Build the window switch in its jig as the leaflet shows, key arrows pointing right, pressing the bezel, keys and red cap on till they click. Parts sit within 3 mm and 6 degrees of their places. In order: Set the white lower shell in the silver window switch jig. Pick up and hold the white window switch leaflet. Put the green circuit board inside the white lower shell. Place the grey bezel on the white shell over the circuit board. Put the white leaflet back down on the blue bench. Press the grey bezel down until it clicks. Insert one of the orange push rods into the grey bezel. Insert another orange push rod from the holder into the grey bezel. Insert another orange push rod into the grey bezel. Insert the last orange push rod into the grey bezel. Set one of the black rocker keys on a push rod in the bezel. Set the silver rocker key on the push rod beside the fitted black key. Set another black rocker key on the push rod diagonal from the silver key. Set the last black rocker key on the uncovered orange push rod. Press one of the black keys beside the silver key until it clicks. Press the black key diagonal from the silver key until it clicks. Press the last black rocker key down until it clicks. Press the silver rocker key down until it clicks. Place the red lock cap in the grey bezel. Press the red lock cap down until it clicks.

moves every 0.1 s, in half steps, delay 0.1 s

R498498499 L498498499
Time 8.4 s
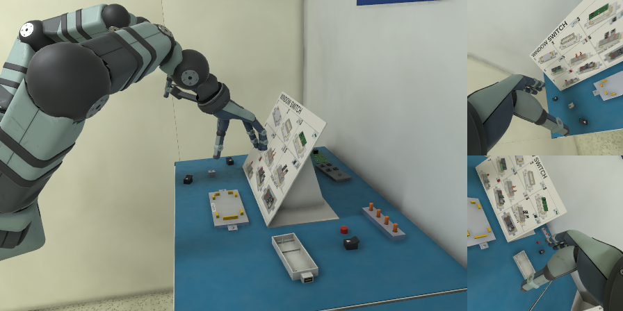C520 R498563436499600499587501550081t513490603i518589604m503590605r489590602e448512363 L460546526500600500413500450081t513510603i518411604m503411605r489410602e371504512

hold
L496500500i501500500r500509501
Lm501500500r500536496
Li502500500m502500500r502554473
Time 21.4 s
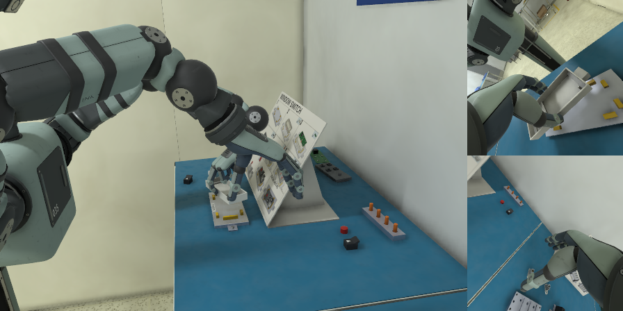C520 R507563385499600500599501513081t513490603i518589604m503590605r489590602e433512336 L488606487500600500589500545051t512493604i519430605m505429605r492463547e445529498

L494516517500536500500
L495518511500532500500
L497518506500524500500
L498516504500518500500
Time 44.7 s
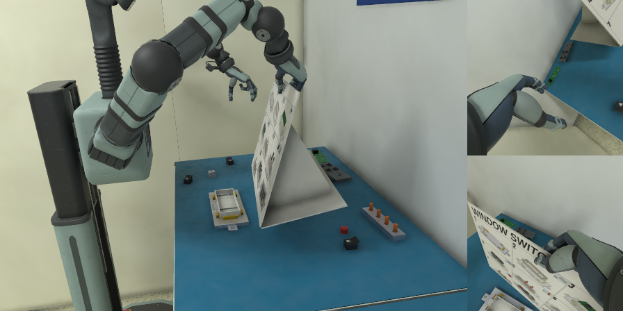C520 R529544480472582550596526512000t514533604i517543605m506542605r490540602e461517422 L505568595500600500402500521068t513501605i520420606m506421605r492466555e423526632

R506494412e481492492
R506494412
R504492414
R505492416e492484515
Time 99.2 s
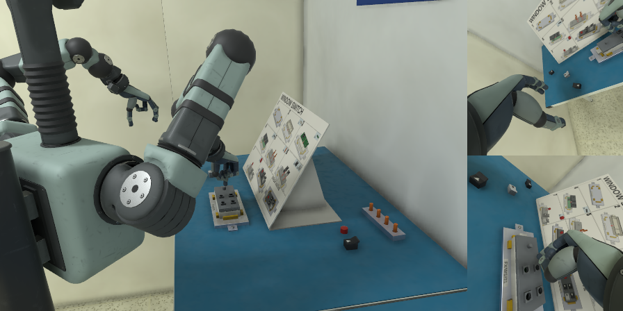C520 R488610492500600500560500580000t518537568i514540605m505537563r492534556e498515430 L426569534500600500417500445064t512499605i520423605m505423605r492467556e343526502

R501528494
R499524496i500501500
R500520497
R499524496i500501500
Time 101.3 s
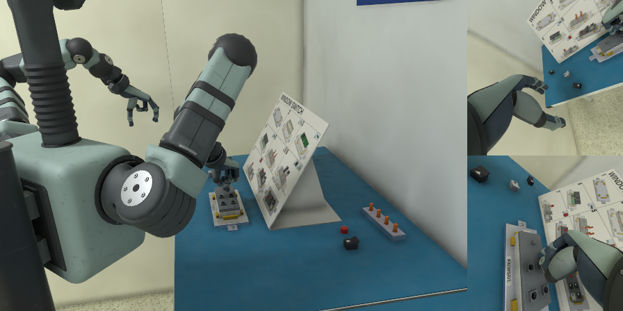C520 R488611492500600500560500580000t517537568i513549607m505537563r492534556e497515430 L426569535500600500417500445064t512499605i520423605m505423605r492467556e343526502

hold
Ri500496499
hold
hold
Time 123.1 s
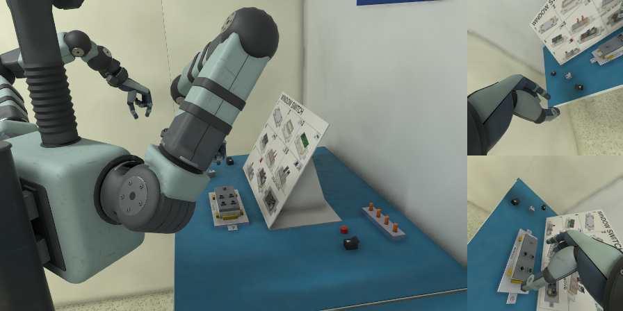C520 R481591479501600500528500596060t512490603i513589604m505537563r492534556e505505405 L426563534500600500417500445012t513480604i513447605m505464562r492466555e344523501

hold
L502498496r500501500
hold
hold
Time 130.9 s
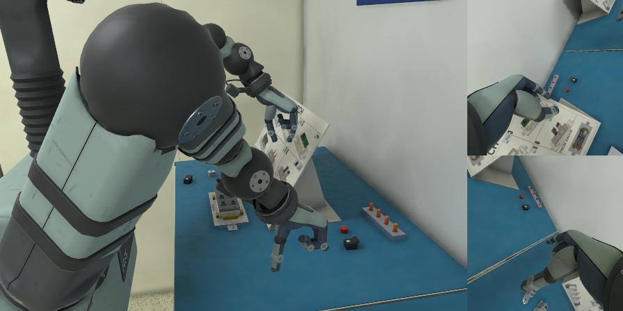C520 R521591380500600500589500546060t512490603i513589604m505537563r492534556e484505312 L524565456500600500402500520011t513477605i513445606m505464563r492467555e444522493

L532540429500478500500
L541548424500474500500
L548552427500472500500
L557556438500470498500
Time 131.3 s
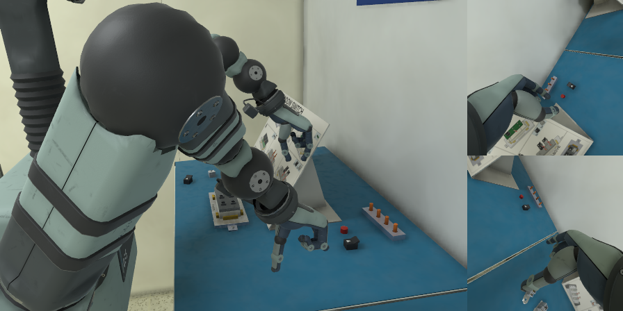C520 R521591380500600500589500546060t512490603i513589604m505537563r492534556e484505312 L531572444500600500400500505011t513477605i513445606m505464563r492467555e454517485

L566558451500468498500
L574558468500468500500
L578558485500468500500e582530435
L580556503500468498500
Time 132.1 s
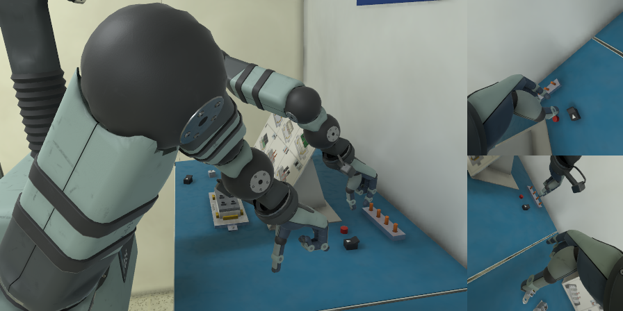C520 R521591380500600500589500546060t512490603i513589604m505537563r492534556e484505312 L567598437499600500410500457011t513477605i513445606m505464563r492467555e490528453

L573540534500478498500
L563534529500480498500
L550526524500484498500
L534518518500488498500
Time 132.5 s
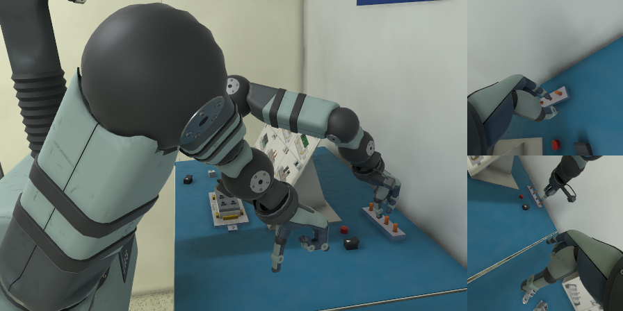C520 R521591380500600500589500546060t512490603i513589604m505537563r492534556e484505312 L581607443499600500417500445011t513477605i513445606m505464563r492467555e497538444

L523510513500492498500
L509504505
L500500502
L496498502500500500500
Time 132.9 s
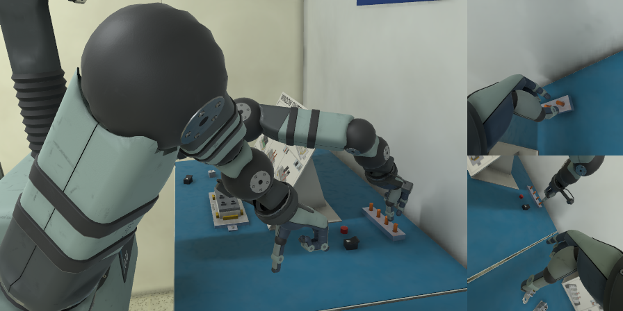C520 R521591380500600500589500546060t512490603i513589604m505537563r492534556e484505312 L587610445500600500420500439011t513477605i513445606m505464563r492467555e501547437

L496498502
hold
hold
hold
hold
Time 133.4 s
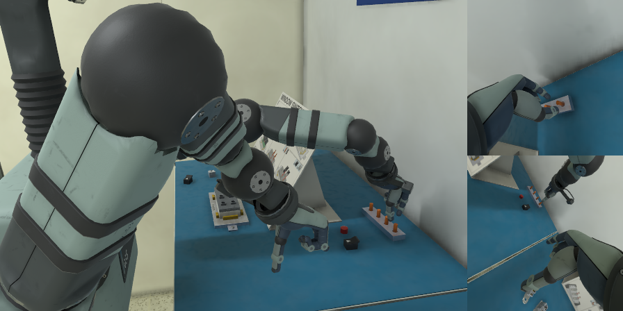C520 R521591380500600500589500546060t512490603i513589604m505537563r492534556e484505312 L587610446500600500420500439011t513477605i513445606m505464563r492467555e501547437

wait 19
L500514502
L502528502
L500532502
L498524502
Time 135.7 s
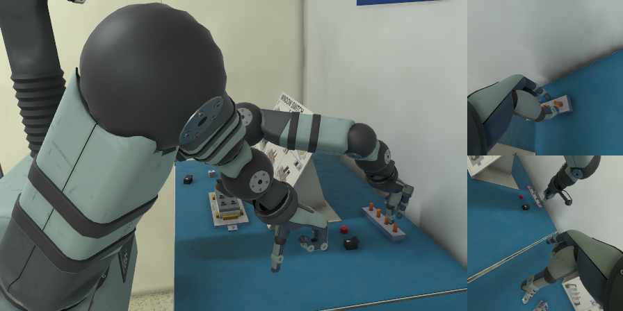C520 R521591380500600500589500546060t512490603i513589604m505537563r492534556e484505312 L588614446500600500420500439011t513477605i513445606m505464563r492467555e502551436

L496514502
hold
hold
Lt500497500i500503500
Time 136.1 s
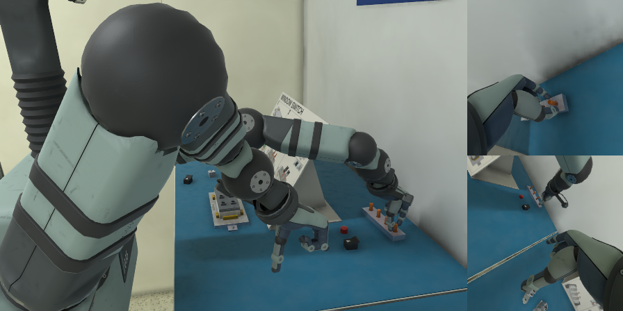C520 R521591380500600500589500546060t512490603i513589604m505537563r492534556e484505312 L588617446500600500420500439011t513477605i513445606m505464563r492467555e502552436

Lt499494500i500506500
Li501507500
Lt500494500i501507500
Lt500494500i501507500
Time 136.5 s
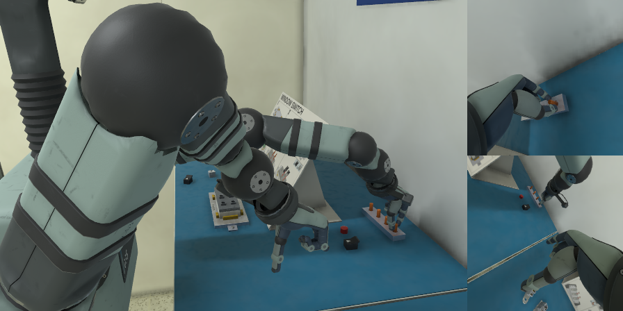C520 R521591380500600500589500546060t512490603i513589604m505537563r492534556e484505312 L588616446500600500420500439003t512472605i513450606m505464563r492467555e502552436

Lt500494499i500507499
Lt501496498i501505498m500500499
Lt501492497i502509496m500500498r500500498
Lt501490496i502510496m500500497
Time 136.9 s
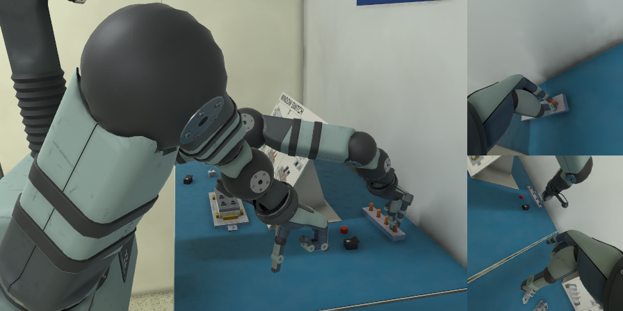C520 R521591380500600500589500546060t512490603i513589604m505537563r492534556e484505312 L588616446500600500420500439000t513471605i514453606m505464562r492467555e502552436

Lm500500497r500500497
Lt501490497m500500497
Lm500500497r500500498
Lr500500498
Lm500500497r500500498
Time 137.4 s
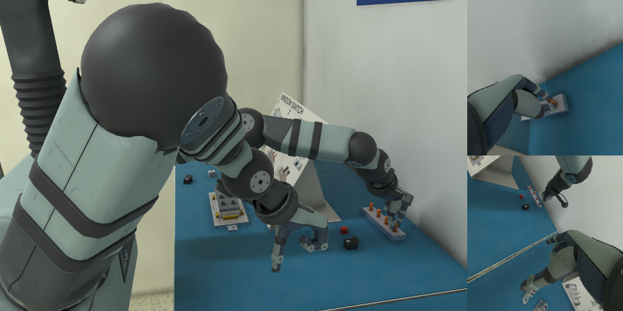C520 R521591380500600500589500546060t512490603i513589604m505537563r492534556e484505312 L588616446500600500420500439000t512470604i514453606m505463558r492467552e502552436

hold
L494498501m500500498r500500498
L494498503m500500498r500500498
hold
hold
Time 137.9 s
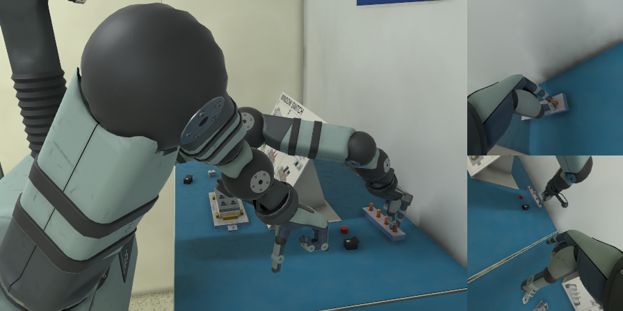C520 R521591380500600500589500546060t512490603i513589604m505537563r492534556e484505312 L588616446500600500420500439000t512470604i514453606m505463554r492467549e502551437

Lm500499499r500499499
hold
hold
hold
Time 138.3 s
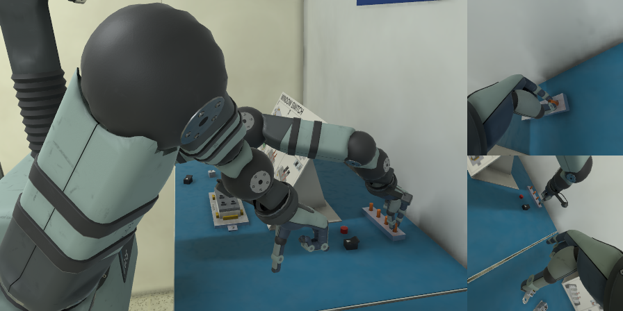C520 R521591380500600500589500546060t512490603i513589604m505537563r492534556e484505312 L588616446500600500420500439000t512470604i514453606m505462553r491465547e502551437

Lr499499499
hold
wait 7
R500492486 L496482500
R502484466 L496462502
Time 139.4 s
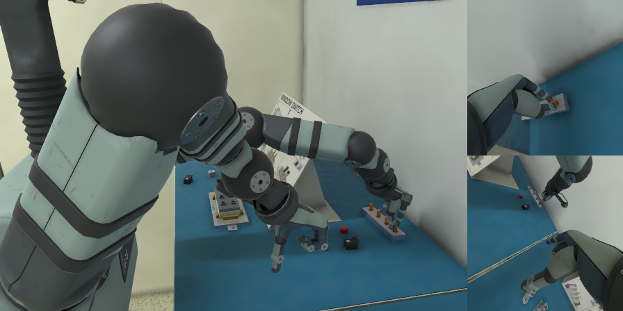C520 R521590379500600500589500546060t512490603i513589604m505537563r492534556e483505311 L588615446500600500420500439000t512470604i514453606m505462553r491465547e502551437

R503474440 L494436499
R505464422 L491418495
R504460412e467538398 L476414481500504500500
R506458406e478562393 L459424467500508500500
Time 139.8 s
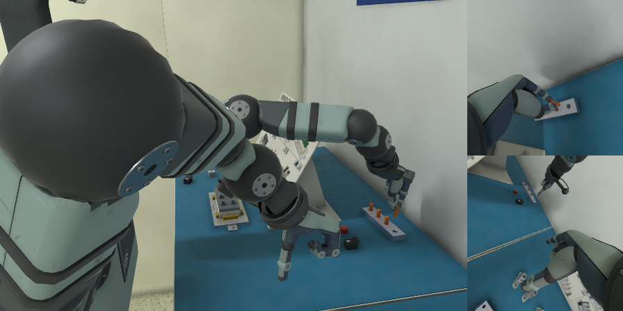C520 R523583363500600500589500546060t512490603i513589604m505537563r492534556e476510292 L586599445500600500420500440000t512470604i514453606m505462553r491465547e499541437

R508458406e483576400 L443454453500512500500
R508458408e477570417 L430480440500518500500t502491497r500499500e469444547
R506460412e469556436 L423492433498520500500e471456543
R505464420 L421494433498520500500e477466530
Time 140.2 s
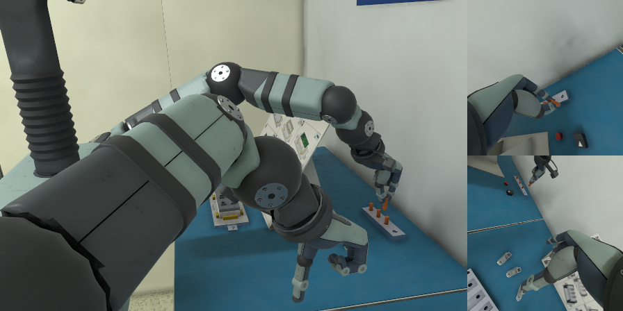C520 R524576345500600501589499546060t512490603i513589604m505537563r492534556e472522276 L575593434500600500414501449000t513470604i514453606m505462553r491464547e494530444

R504468432 L421496433500520502500
R504474446500500502500 L423498433500520502500
R502482462 L423498433500518502500
R501488476 L423498433500518502500
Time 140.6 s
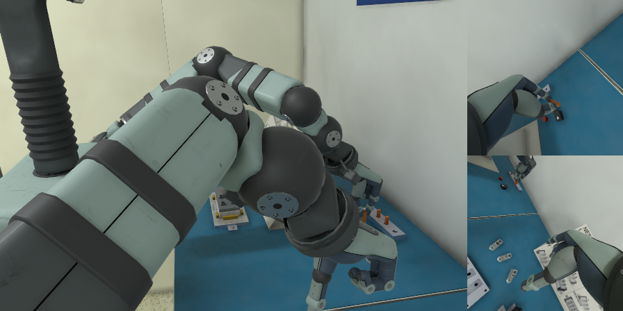C520 R526569331500600501589500546060t512490603i513589604m505537563r492534556e466530267 L558592418500600500407501462000t513470604i514453606m505462553r491464547e488522449

R499492490 L423498433500520502500
R498496498 L425498433500520500500
L429496436498518500500
L432496442498516502500e483474472
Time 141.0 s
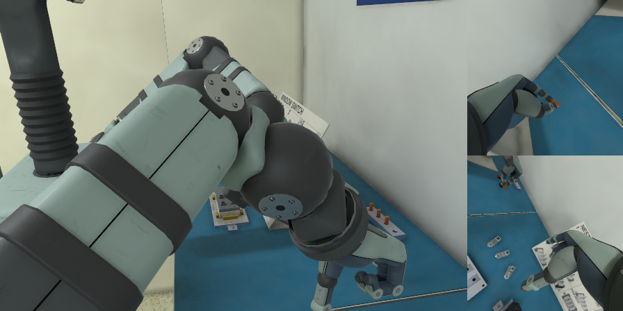C520 R526568328500600500589500546060t512490603i513589604m505537563r492534556e464531266 L542592403501600500403501476000t513470604i514453606m505462553r491464547e484517446

L441498451500514502500e481474470
L454498461500512500500e489486477
L467498472500508500500
L476498483500506502500
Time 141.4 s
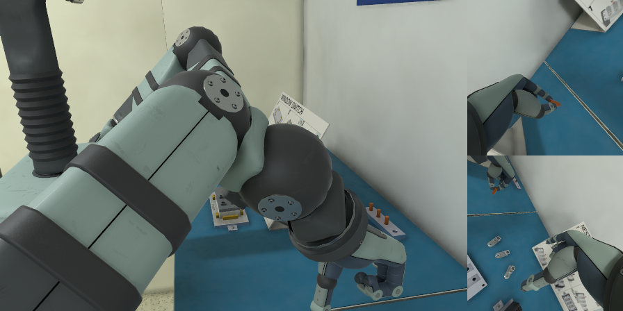C520 R526568328500600500589500546060t512490603i513589604m505537563r492534556e465531266 L530591392500600500401500487000t513470604i514453606m505462553r491464547e481512440

L487500492
hold
hold
hold
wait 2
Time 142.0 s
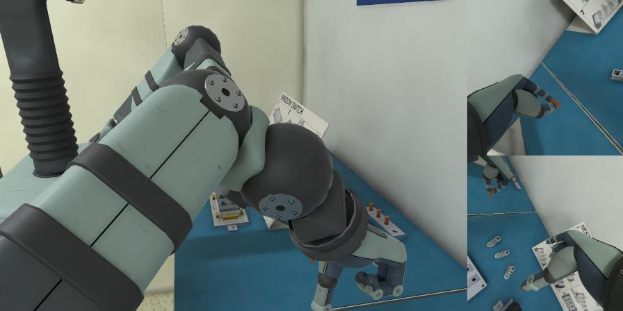C520 R526568328500600500589500546060t512490603i513589604m505537563r492534556e465531266 L529591391499600500401499488000t513470604i514453606m505462553r491464547e480511439

R497496506
L500498502
hold
hold
hold
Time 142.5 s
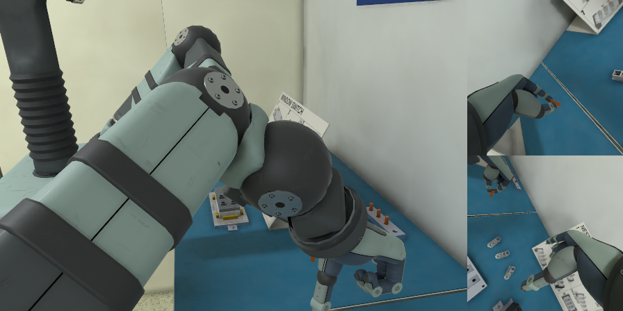C520 R526568329500600500589500546060t512490603i513589604m505537563r492534556e465531267 L529591391499600500401499488000t513470604i514453606m505462553r491464547e480511439

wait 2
B500501505
B500503515
B501506527
B501508537
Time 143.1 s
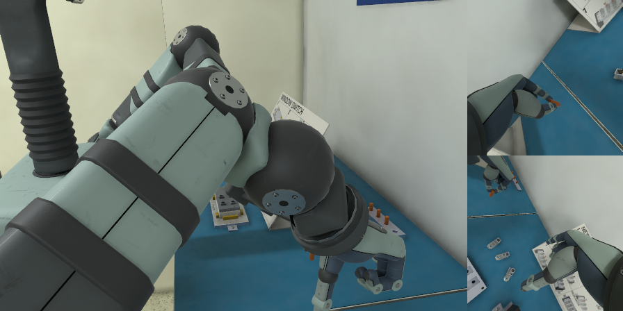C520 R527568332500600501587500549060t512490603i513589604m505537563r492534556e469531270 L528591394499600500401499485000t513470604i514453606m505462553r491464547e478511443

B501510547
B501512556
B501514563
B501515569
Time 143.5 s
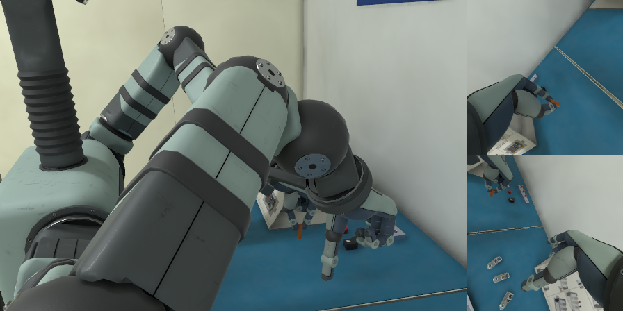C520 R532568351499600500580500560060t512490603i513589604m505537563r492534556e481531280 L526591413499600500404499473000t513470604i514453606m505462553r491464547e470511453

B501516574
B502516577
B502517578
B501517577
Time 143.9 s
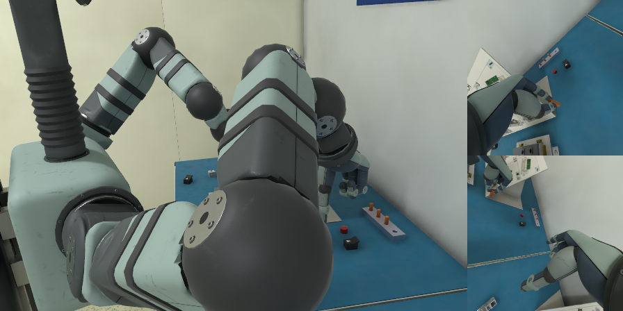C520 R535568384499600500565500576060t512490603i513589604m505537563r492534556e501531303 L515591442499600500412499452000t513470604i514453606m505462553r491464547e452511470

B501516574
B501515570
L497498498501500498500 B501514565
B501512558
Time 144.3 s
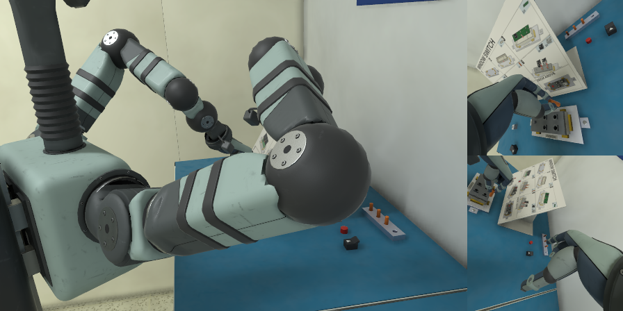C520 R529568421499600500544500590060t512490603i513589604m505537563r492534556e518531337 L495591473500600500427499432000t513470604i514453606m505462553r491464547e425511484

B501510550
B501509540
B501507529
B500504518
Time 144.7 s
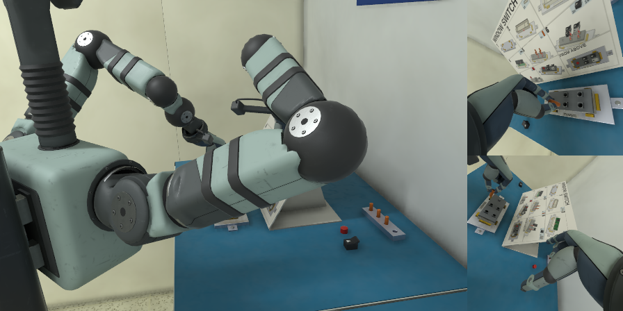C520 R522568441499600500531500595060t512490603i513589604m505537563r492534556e522531354 L481591487500600500438500422000t513470604i514453606m505462553r491464547e411511488

B500501507
hold
hold
hold
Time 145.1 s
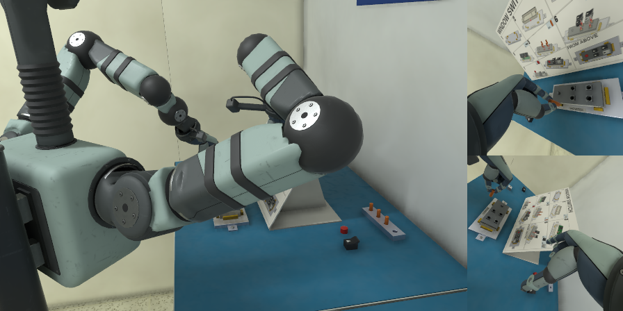C520 R521568443499600500529500596060t512490603i513589604m505537563r492534556e522531356 L479591488500600500439500421000t513470604i514453606m505462553r491464547e410511488

hold
R494498502
hold
hold
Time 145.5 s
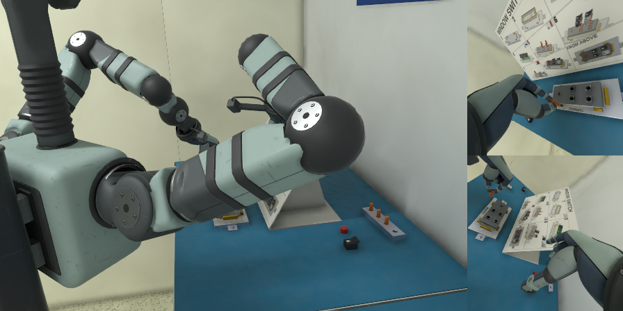C520 R521568444499600500529500596060t512490603i513589604m505537563r492534556e522531356 L478591489500600500439500421000t513470604i514453606m505462553r491464547e410511488

hold
hold
hold
hold
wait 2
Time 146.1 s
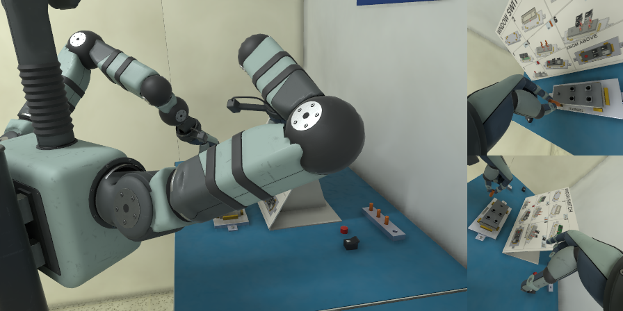C520 R521568444499600500529500596060t512490603i513589604m505537563r492534556e522531356 L479591489500600500439500421000t513470604i514453606m505462553r491464547e410511488

hold
hold
hold
hold
hold
hold
hold
hold
hold
hold
hold
hold
hold
hold
hold
hold
hold
Li501511496
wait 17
Lt501492498
L499500498
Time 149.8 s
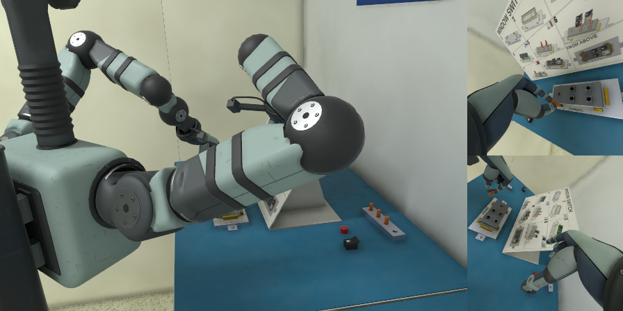C520 R521568444499600500529500596060t512490603i513589604m505537563r492534556e522531356 L479591489500600500439500421000t513470604i514454606m505462553r491464547e410511488

L509508493
L520518484
L534528476
L543534471
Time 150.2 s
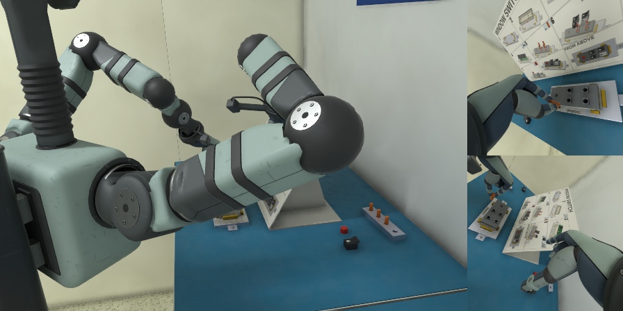C520 R521568444499600500529500596060t512490603i513589604m505537563r492534556e522531356 L482594486500600500439500421000t513471605i514454605m505462553r491464547e416514485

L542534472500502500500
L533528477
L522520483
L513512487
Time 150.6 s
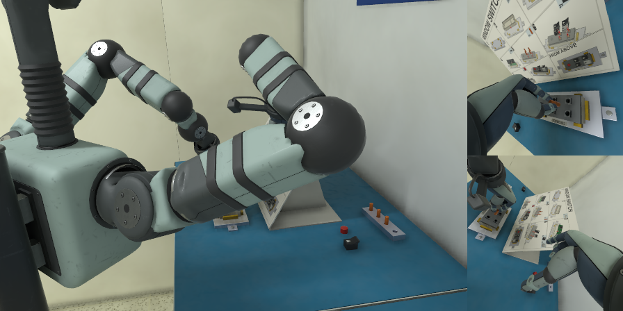C520 R521568443499600500529500596060t512490603i513589604m505537563r492534556e522531356 L491601481499600500439500421000t513471605i514454605m505462553r491464547e425518481

L505506493
hold
hold
hold
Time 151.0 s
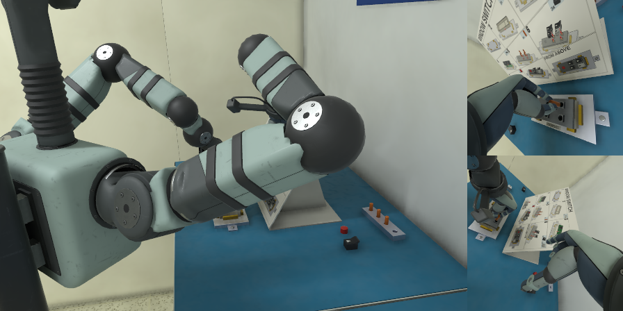C520 R521568444499600500529500596060t512490603i513589604m505537563r492534556e522531356 L493603480500600500439500421000t513471605i514454605m505462553r491464547e426519480

L497498500
hold
Lt501490497i502509497
hold
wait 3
